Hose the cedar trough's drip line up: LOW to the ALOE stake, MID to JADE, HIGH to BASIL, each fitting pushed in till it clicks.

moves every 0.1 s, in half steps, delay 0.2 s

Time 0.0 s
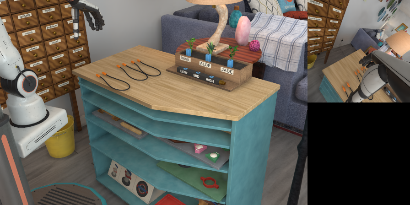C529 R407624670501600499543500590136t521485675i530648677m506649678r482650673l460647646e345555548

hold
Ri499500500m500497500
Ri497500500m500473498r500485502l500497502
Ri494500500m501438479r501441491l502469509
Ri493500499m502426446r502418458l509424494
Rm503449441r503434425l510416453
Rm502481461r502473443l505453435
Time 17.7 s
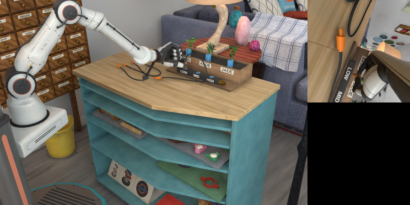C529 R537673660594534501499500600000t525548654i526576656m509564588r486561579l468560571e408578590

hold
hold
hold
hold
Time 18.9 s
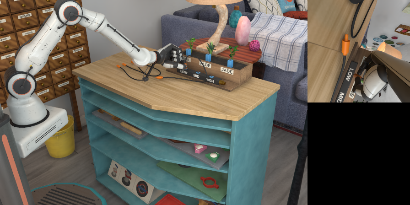C529 R537674660594534501499499600000t525548654i526576656m509564588r486561579l468560571e409579590

R497530499t503519492i503483489
R499530498t505521491i502480487
R499526498t507525488i503479486
Rt507527486i504476484
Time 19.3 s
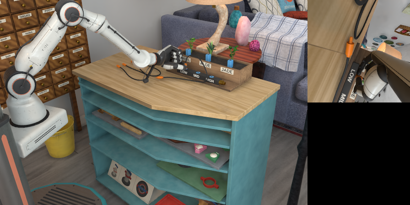C529 R537676660594533501499499600000t521549654i529575656m509564589r485561579l468560572e410580591

Rt508527486
hold
hold
R499506498
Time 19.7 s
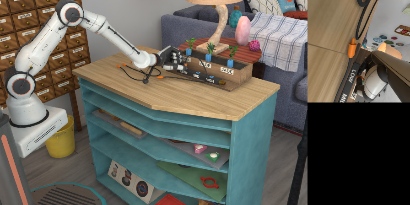C529 R537677660594533502499499600000t519549653i527576656m509564589r485561579l468560572e410580591

R497492499
R497488499498500501500
R498490501
hold
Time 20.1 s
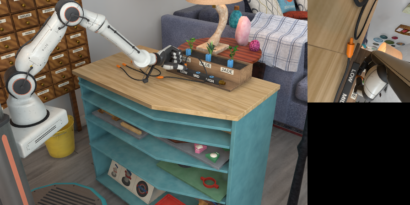C529 R536677660594535501499499600000t521549654i527576657m509564589r485561579l468560572e409579590

hold
hold
Rt503514494i502487492
Rt500499500i500499500l500500501
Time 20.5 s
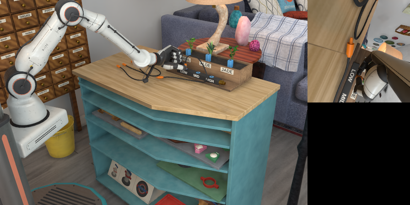C529 R536676660594534501499500600000t521549654i527575657m509564589r485561579l468560572e409579590

Ri500501500l500500501
Rt500499500i501502500l500500499
Rt499499500i500503500l501500499
Rt499498500i500503500
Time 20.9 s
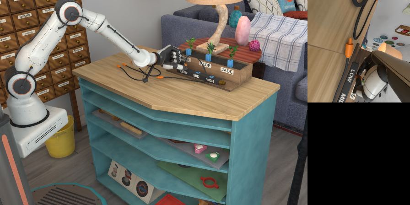C529 R536676660594534501499500600002t522547654i527576657m509564589r485561580l468560572e409579590

Rt500492500i498512500m500498506r501497504l500500503
Rt502490501i498512500m500497510r500498504l501497507
Rt503494500m500498511r500497509l502497509
Rt502501500m499500508l501499504
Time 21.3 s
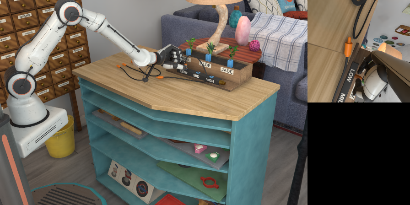C529 R537675660594534501499500600008t521543654i526582657m509563591r485560581l468560572e409579590

Rt501504500m499501505r500500505l501500502
Rt501505500m500500503r500500503l500500502
Rm500500502r500500503
Rr500500503l500500502
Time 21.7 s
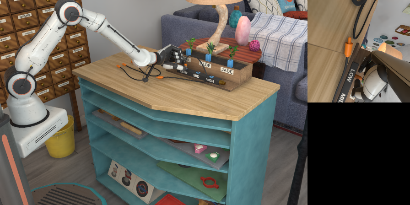C529 R537676660594534501499500600015t524540655i525591657m509562603r486558590l469557580e409579590

Rr500500502
R488492497m500500501l501499501
R472482497500498500500l501499501
R456468495506496504500l501499501
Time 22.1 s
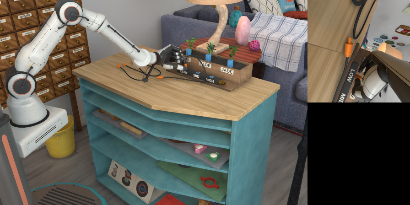C529 R536676660594534501499500600012t525543655i525591657m509562605r486557593l469557583e409579590

R446462491516496512500l501499501
R446462487523494518500
R459468486525492522500
R469474485527492525500
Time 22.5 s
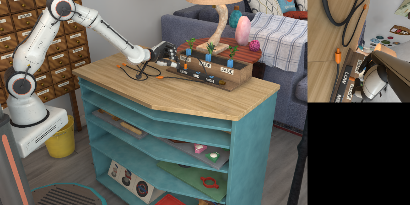C529 R526669659592539507496492600012t525543655i525591657m509561605r486557594l470555584e403573587

R475480487525494526500
R476482485526494528500
R480482485524492529500
R484482483522492530500
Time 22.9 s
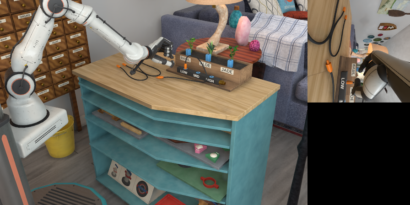C529 R519665657582553520494472596012t525543655i525591657m509561605r486557594l470555584e398568581

R484486483518492531500
R486490484517492532500
R488490483515494535500
R488492483512494536500
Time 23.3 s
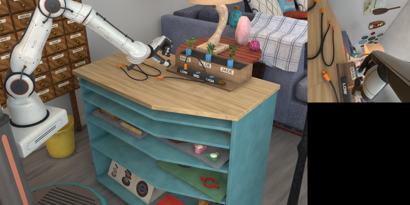C529 R514663654567566534497457590012t525543655i525591657m509561605r486557594l470555584e398567577

R489494485509492535500
R492496486507494534500
R494498487505494535500
R494498487501494537500
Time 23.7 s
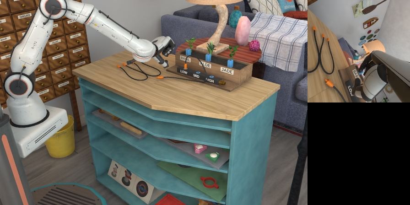C529 R511663651546578542506450586012t525543655i525591657m509561605r486557594l470555584e400568574

R493502490499496538500
R494504492496498535500
R494508492491498535500
R495508494490500535500
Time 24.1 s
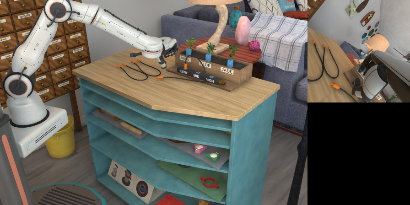C529 R509663649524587544516452586012t525543655i525591657m509561605r486557594l470555584e405570573

R493510494489502534500
R492512497486502533500
R493514499483504532500
R493518499481506530500
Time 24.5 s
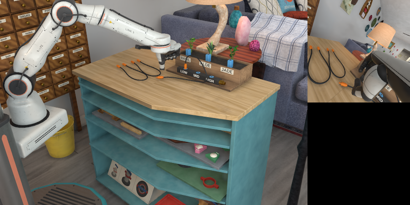C529 R506667647497593536528467590012t525543655i525591657m509561605r486557594l470555584e410575573

R493520499480508529500
R491528500480508524500
R487540501483506521500
R486540502488504516500
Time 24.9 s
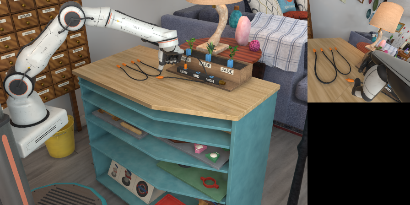C529 R504672646476594522538488592012t525543655i525591657m509561605r486557594l470555584e415580576

R487534501493500510500
R491520500
R495508498500500500500
hold
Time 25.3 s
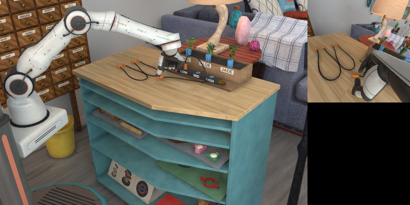C529 R501681645466593515541500591012t525543655i525591657m509561605r486557594l470555584e419585579

hold
R495504509
R492510517
R491516519
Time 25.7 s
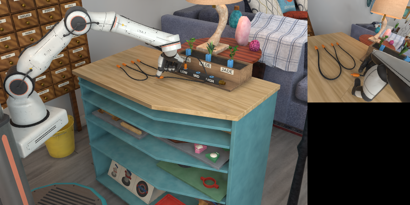C529 R501681646466593515541500591012t525543655i525591657m509561605r486557594l470555584e420586579

R494518516
R495518509
R497518503
R497516499
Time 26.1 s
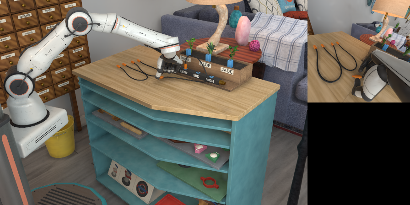C529 R500685649466593515541500591012t525543655i525591657m509561605r486557594l470555584e420587581

R497514499
R497510499
R497508499
hold
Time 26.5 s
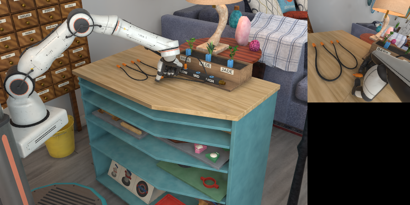C529 R500689650466593515541500591012t525543655i525591657m509561605r486557594l470555584e421589581

hold
Rt499504500i500495500
hold
Rt499504500i500495500
Ri501495500
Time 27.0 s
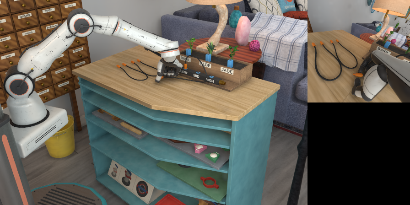C529 R500690650466593515541500591009t525545654i525588657m509561605r486557594l470555584e421589581

Rt500502500i501495500
Rt500503500i501495500
Ri500495500
Rt499503501i500495500
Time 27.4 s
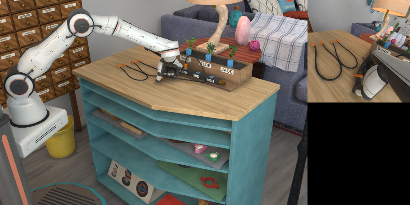C529 R500690650466593515541500591003t525548654i526583657m509561605r486557594l470555584e421589581

Rt500501500i500498499
Rt500503498i501496497m500500497r500500497l500501497
Rt500506497i501494496m500499495r500500496l501500496
Rr500500496l501501496
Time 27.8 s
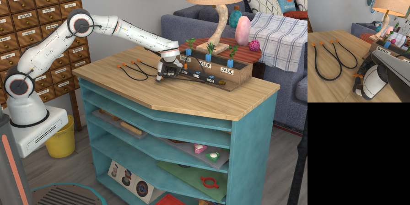C529 R500690650466593515541500591001t525549655i526580657m509561605r486557594l470555584e421589581

Rt500507498i501493497m500500495r500500496l501501496
Rm500500495r500500496
Rm500500496r500501496l500501497
Rm500500496r500501496l500501497
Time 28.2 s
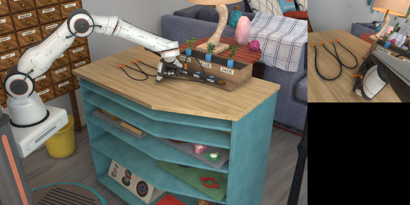C529 R500690650466593515541500591000t525549654i526579656m509561598r486557588l470557579e421589581

Rt500507497m500500496r500501496l500501497
R497492499t501514494i502487493m500501497r500501497l500501498
R500480500t503523488i505479487m500502498r499502498
R504460500499498494500t503526486i505477485m500502498r499502498l500501499
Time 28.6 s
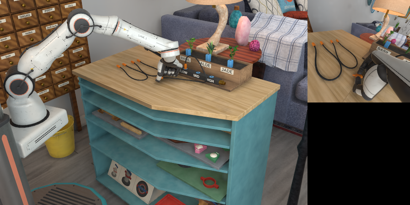C529 R500690650466593515541500591000t525550654i526579656m509561593r486558583l469558575e421589581

R509440500500496485500t502521490i504481489m500501497r500501497l500501498
R512432503498492477500t501516492i503485492m500501496r500501496l500501497
R515438504497490469500t501512494i502489494m500501497
R520448504497490464500m500501499r499502499
